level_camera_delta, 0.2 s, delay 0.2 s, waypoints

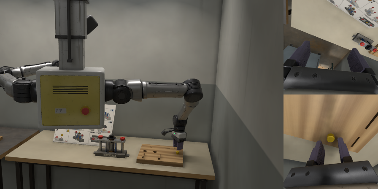R 252 682 1695, -1 100 0, -37 0 93, 35. L -530 376 1806, 0 100 0, 99 0 12, 94. Base. Camera 760, 1 20 98, 100 -3 0

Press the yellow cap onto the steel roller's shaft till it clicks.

R500507500500500500500 L500500500 B500500500
